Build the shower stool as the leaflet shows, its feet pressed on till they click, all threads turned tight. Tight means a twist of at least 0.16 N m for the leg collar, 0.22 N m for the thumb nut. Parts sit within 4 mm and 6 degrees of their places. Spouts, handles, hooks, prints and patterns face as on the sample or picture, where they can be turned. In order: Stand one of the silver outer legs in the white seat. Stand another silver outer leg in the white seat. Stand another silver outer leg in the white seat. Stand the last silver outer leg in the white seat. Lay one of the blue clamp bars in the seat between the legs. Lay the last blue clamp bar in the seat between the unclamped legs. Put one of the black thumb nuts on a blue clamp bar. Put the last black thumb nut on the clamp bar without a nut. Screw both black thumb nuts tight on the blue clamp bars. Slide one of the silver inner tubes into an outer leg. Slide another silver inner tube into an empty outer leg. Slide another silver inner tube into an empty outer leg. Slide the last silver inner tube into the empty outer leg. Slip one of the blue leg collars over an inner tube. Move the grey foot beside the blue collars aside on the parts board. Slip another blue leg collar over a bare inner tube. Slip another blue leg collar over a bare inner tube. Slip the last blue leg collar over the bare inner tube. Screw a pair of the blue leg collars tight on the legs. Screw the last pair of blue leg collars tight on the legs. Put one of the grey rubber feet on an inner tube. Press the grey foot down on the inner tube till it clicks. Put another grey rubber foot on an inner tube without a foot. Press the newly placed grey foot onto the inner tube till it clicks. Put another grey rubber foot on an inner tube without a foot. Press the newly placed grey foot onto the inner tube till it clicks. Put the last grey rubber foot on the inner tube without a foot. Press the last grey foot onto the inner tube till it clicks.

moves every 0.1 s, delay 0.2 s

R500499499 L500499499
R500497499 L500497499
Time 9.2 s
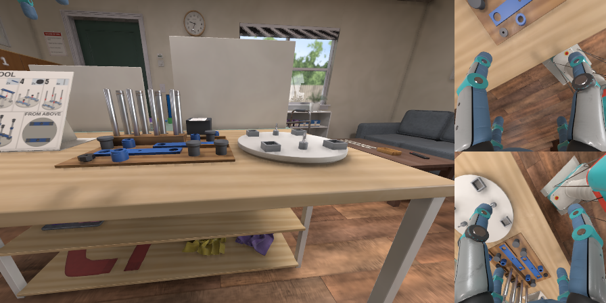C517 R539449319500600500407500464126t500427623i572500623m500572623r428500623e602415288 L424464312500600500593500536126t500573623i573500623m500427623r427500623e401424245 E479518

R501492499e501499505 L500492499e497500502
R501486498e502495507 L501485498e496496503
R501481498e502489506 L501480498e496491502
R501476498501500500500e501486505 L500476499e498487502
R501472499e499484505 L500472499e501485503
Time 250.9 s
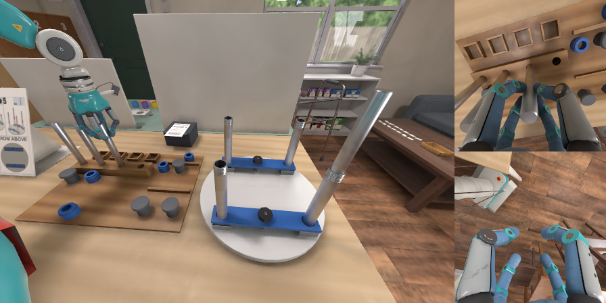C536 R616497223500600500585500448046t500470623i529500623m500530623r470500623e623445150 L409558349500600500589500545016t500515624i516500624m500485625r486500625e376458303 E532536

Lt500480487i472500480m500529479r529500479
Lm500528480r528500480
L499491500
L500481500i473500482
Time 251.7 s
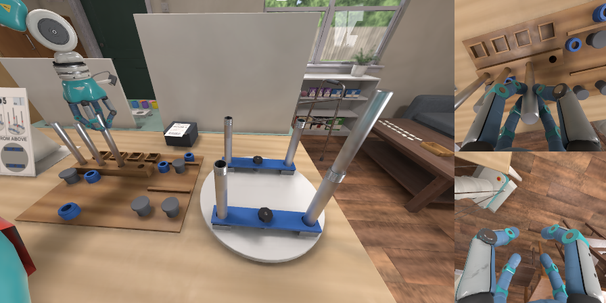C536 R616497223500600500585500448046t500470623i529500623m500530623r470500623e623445150 L411548349500600500589500545013t500513623i514500623m500487623r488500623e376454301 E532536

L552480496e511508517
L554482495501500499500
L554482494
L553483492
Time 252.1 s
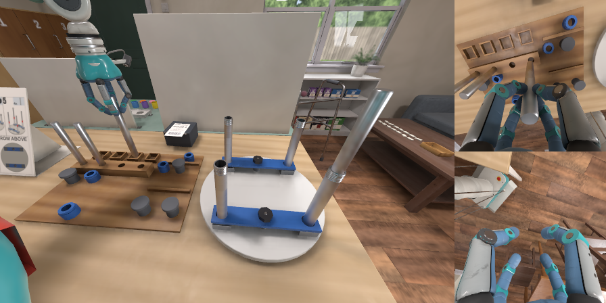C536 R616497223500600500585500448046t500470623i529500623m500530623r470500623e623445150 L432536347500600500590500545013t500513623i514500623m500487623r488500623e379454306 E532536

L554482492
L554482492500501500500
L554482492
L553482492
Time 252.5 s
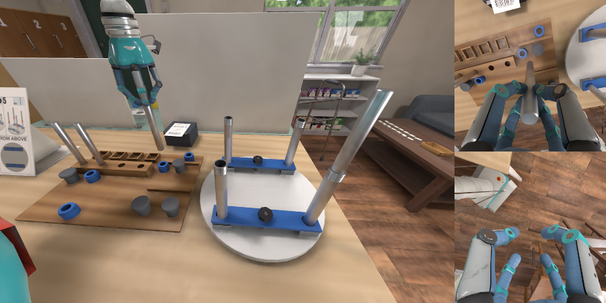C536 R616497223500600500585500448046t500470623i529500623m500530623r470500623e623445150 L453530344500600500590500544013t500513623i514500623m500487623r488500623e386459314 E532536

L553483492
L553482493500500499500
L553482494
L553482495e550499516
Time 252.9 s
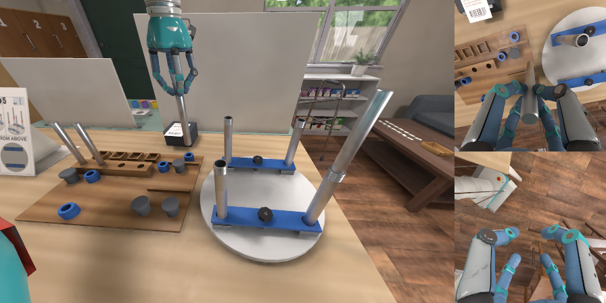C536 R616497223500600500585500448046t500470623i529500623m500530623r470500623e623445150 L476523341500600500590500543013t500513623i514500623m500487623r488500623e403464326 E532536

L554482496500501500500
L554482497
L553482499
L553482501500500499500
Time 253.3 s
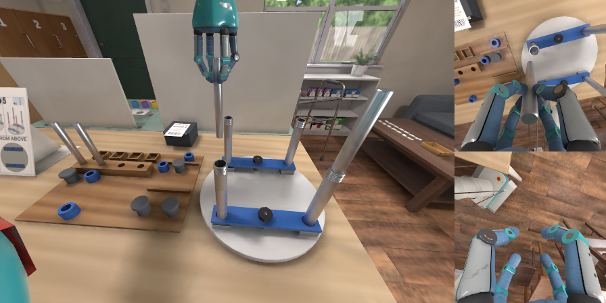C536 R616497223500600500585500448046t500470623i529500623m500530623r470500623e623445150 L502515340500600500590500543013t500513623i514500623m500487623r488500623e430464334 E532536

L553482503
L552482505500501500500
L550483508
L548484510
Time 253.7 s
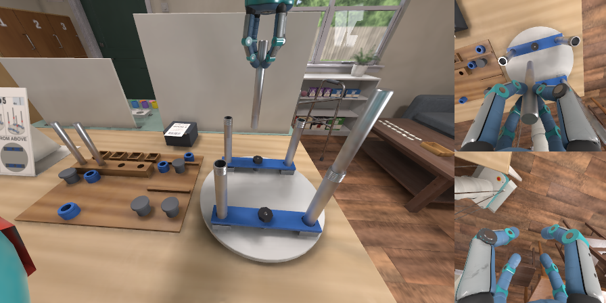C536 R616497223500600500585500448046t500470623i529500623m500530623r470500623e623445150 L522509341500600500591500542013t500513623i514500623m500487623r488500623e447463334 E532536

L539487509
L527490507500500499500
L514493505
L505496502
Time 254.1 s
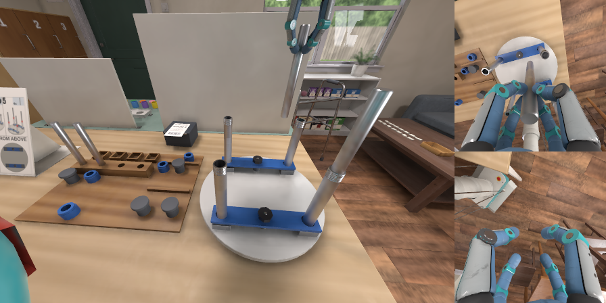C536 R616497223500600500585500448046t500470623i529500623m500530623r470500623e623445150 L541503345500600500591500542013t500513623i514500623m500487623r488500623e470459327 E532536

L500498500
hold
hold
L504499500
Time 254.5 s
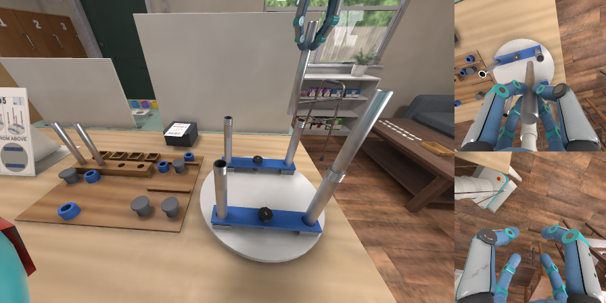C536 R616497223500600500585500448046t500470623i529500623m500530623r470500623e623445150 L544502346500600500591500542013t500513623i514500623m500487623r488500623e475458325 E532536

L511499500
L517500500499500501500
L520501500
L515503499
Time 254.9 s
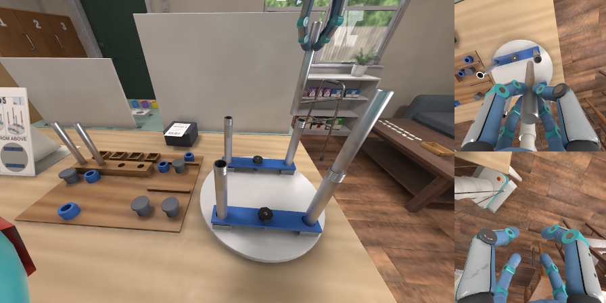C536 R616497223500600500585500448046t500470623i529500623m500530623r470500623e623445150 L547502347500600500591500542013t500513623i514500623m500487623r488500623e478458323 E532536

L507506499
L502505500
hold
hold
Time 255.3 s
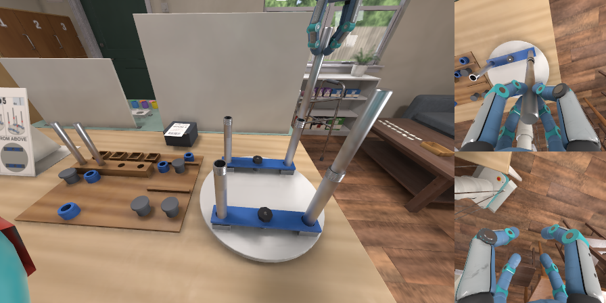C536 R616497223500600500585500448046t500470623i529500623m500530623r470500623e623445150 L552505347500600499591501542013t500513623i514500623m500487623r488500623e487459317 E532536

hold
hold
L499500500
L500503500
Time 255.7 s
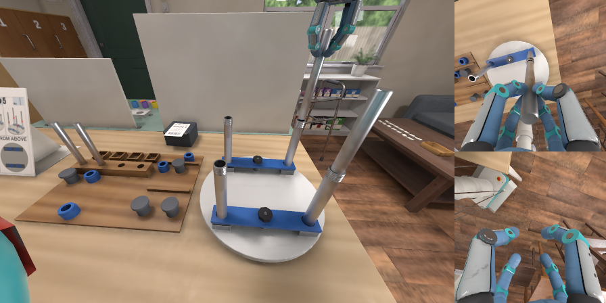C536 R616497223500600500585500448046t500470623i529500623m500530623r470500623e623445150 L552505347500600500591500542013t500513623i514500623m500487623r488500623e487459317 E532536

L500504499
L499504499
L499504500
L499504500
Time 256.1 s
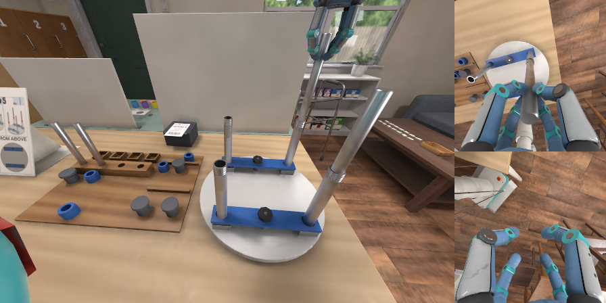C536 R616497223500600500585500448046t500470623i529500623m500530623r470500623e623445150 L553506347500600499591501542013t500513623i514500623m500487623r488500623e487460317 E532536

L500504499
L500504499
L500504499
L499504499
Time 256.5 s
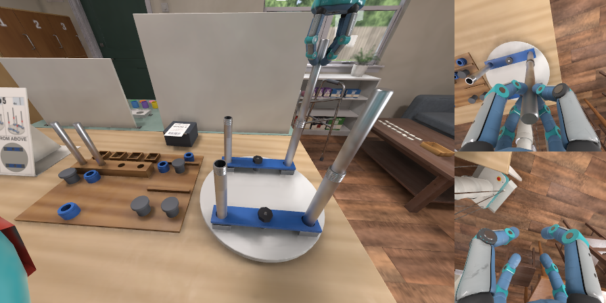C536 R616497223500600500585500448046t500470623i529500623m500530623r470500623e623445150 L552509347500600499591501542013t500513623i514500623m500487623r488500623e487461318 E532536

L499504499
L499504500
L500504499
L500504499
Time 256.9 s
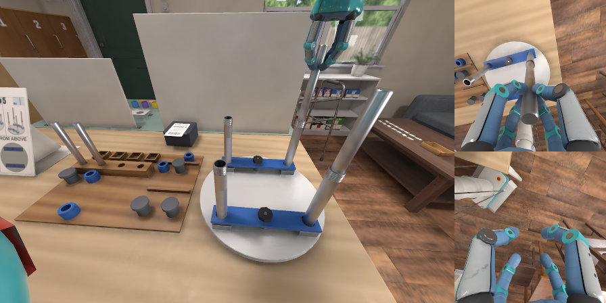C536 R616497223500600500585500448046t500470623i529500623m500530623r470500623e623445150 L552512347500600500591501542013t500513623i514500623m500487623r488500623e486463318 E532536

L500504499
L499504499
L499504499
L499504500
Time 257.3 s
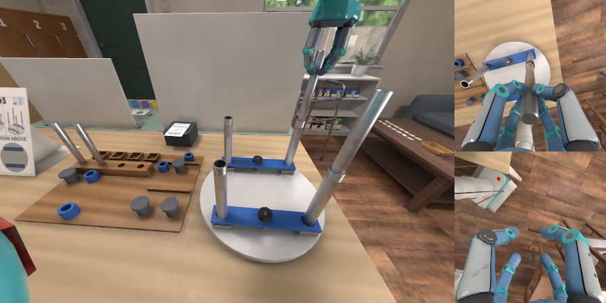C536 R616497223500600500585500448046t500470623i529500623m500530623r470500623e623445150 L553514347500600499591501542013t500513623i514500623m500487623r488500623e486464318 E532536

L500504499
L500504499
L499504499
L499504500
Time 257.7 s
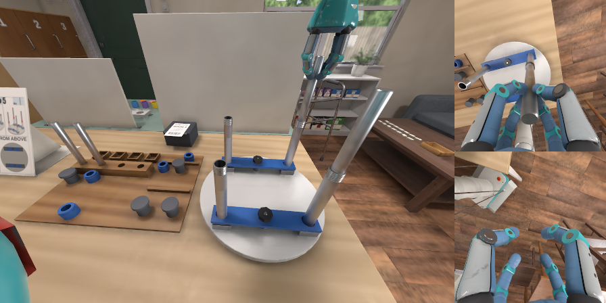C536 R616497223500600500585500448046t500470623i529500623m500530623r470500623e623445150 L553516347500600499591501542013t500513623i514500623m500487623r488500623e486465318 E532536

L499504500
L500504499
L500504499
L500504499
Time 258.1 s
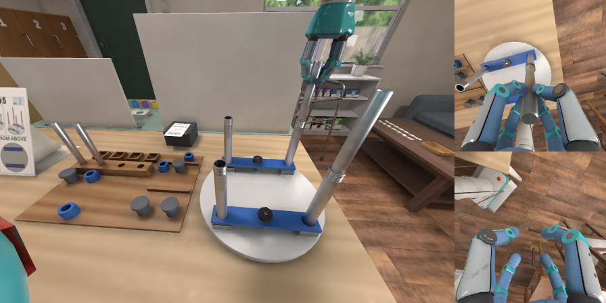C536 R616497223500600500585500448046t500470623i529500623m500530623r470500623e623445150 L552519347500600499591501542013t500513623i514500623m500487623r488500623e486466318 E532536

L499504499
L499504499
L499502500
L499498499
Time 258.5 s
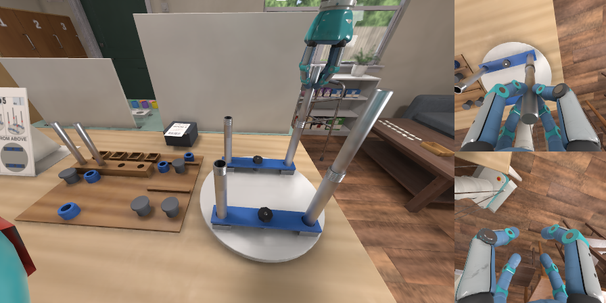C536 R616497223500600500585500448046t500470623i529500623m500530623r470500623e623445150 L552521347500600499591500542013t500513623i514500623m500487623r488500623e486468319 E532536

hold
L500499500
hold
hold
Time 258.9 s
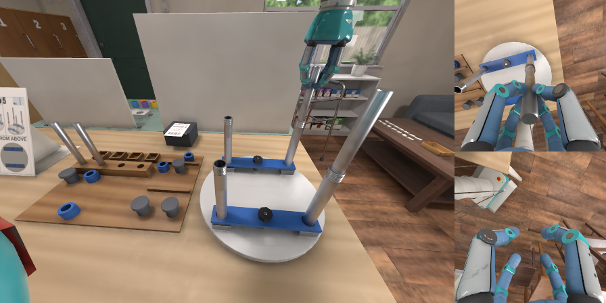C536 R616497223500600500585500448046t500470623i529500623m500530623r470500623e623445150 L552521347500600499591501542013t500513623i514500623m500487623r488500623e486468319 E532536

hold
L500499499500501500500t500489495i484500492m500517491r516500491
L499499499500502500500t500499499i498500499m500502499r502500499
Lt500501500i501500500m500499500r499500500
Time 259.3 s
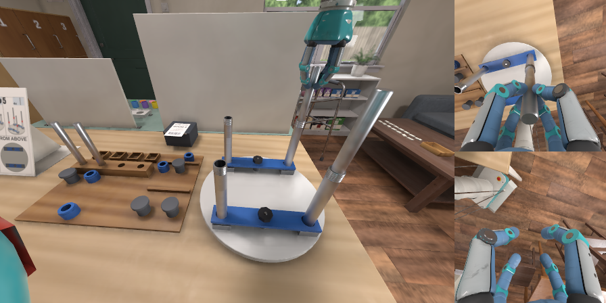C536 R616497223500600500585500448046t500470623i529500623m500530623r470500623e623445150 L552521347500600499591500542013t500513623i514500623m500487623r488500623e486468319 E532536

L499497500500501500500t500502500i502500500m500498500r498500500
L500489500500500500500t500503500i503500500m500497500r497500500
L499477499500498500500t500507499i507500499m500492499r491500499
L495463499t500512500i511500500m500488500r487500500
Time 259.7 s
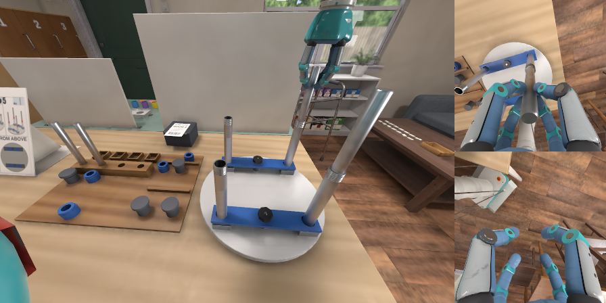C536 R616497223500600500585500448046t500470623i529500623m500530623r470500623e623445150 L552520347500600499592501540018t500516623i517500623m500484624r485500624e486467319 E532536

L489457500t500509500i509500500m500490500r489500500
L474472501
L459492501500499500500
L448505502500499500500t500501500
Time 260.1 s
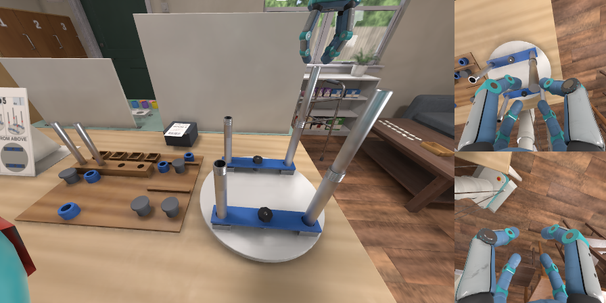C536 R616497223500600500585500448046t500470623i529500623m500530623r470500623e623445150 L549506347500600500591500541039t500527623i526500623m500474623r474500623e484460320 E532536

L445508501
L445510500500500500500
L445511500
L445512500500500500500
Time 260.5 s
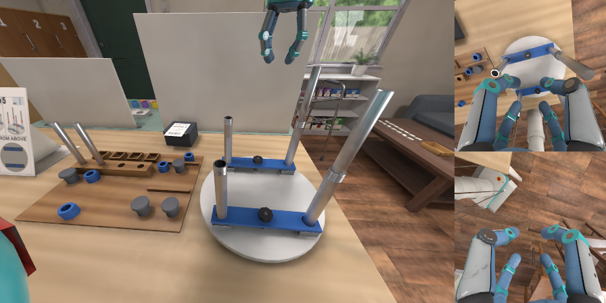C536 R616497223500600500585500448046t500470623i529500623m500530623r470500623e623445150 L527508348500600500591500542042t500528623i528500623m500473623r472500623e460461331 E532536

L445511500
L445511500
L444511501
L444512501500499500500
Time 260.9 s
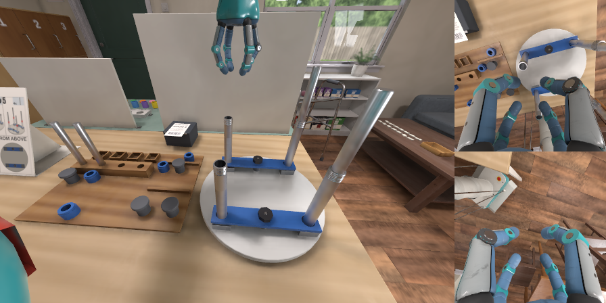C536 R616497223500600500585500448046t500470623i529500623m500530623r470500623e623445150 L504514348500600500591500543042t500528623i528500623m500473623r472500623e435464334 E532536

L445511501
L445511501
L445511500500500501500
L444512500
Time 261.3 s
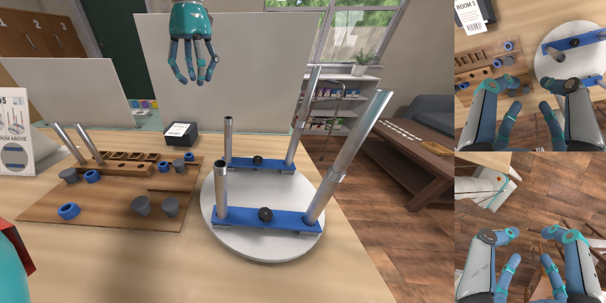C536 R616497223500600500585500448046t500470623i529500623m500530623r470500623e623445150 L480519348500600500590500543042t500528623i528500623m500473623r472500623e412464330 E532536

L445511501
L445511501
L445511501
L444512500
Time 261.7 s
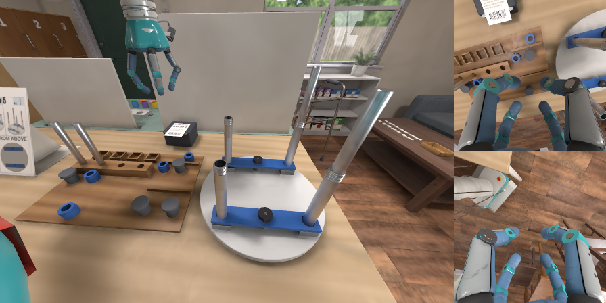C536 R616497223500600500585500448046t500470623i529500623m500530623r470500623e623445150 L456525349500600500590500544042t500528623i528500623m500473623r472500623e393461320 E532536

L444512501
L445511501
L445511501
L445511500
